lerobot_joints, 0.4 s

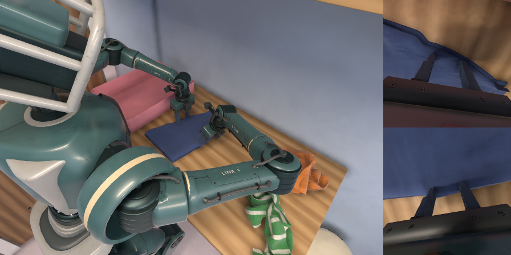R joints 83 33 -102 94 -87 55 -28, 475 -53 798, 3 38 -92, 100 -6 1, 49. L joints 89 26 -108 87 -91 73 148, 489 113 791, 0 2 -100, 100 -7 -1, 50. Torso joints 330. Base. Camera -5 -410 1475, 51 47 -72, 69 -72 2
{"right_j1.pos": 83.3, "right_j2.pos": 32.8, "right_j3.pos": -101.7, "right_j4.pos": 94.2, "right_j5.pos": -86.6, "right_j6.pos": 54.8, "right_j7.pos": -28.0, "right_grip.pos": 45, "left_j1.pos": 88.8, "left_j2.pos": 26.3, "left_j3.pos": -107.6, "left_j4.pos": 87.5, "left_j5.pos": -90.7, "left_j6.pos": 73.0, "left_j7.pos": 147.6, "left_grip.pos": 46, "t1.pos": 329.9, "forward.pos": 0.0, "left.pos": 0.0, "turn_left.pos": 0.0}

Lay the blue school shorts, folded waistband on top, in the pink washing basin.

{"right_j1.pos": 82.4, "right_j2.pos": 31.8, "right_j3.pos": -102.1, "right_j4.pos": 93.0, "right_j5.pos": -87.3, "right_j6.pos": 54.2, "right_j7.pos": -27.9, "right_grip.pos": 45, "left_j1.pos": 87.6, "left_j2.pos": 26.2, "left_j3.pos": -107.7, "left_j4.pos": 86.8, "left_j5.pos": -91.0, "left_j6.pos": 71.8, "left_j7.pos": 147.2, "left_grip.pos": 46, "t1.pos": 330.0, "forward.pos": 0.0, "left.pos": 0.0, "turn_left.pos": 0.0}
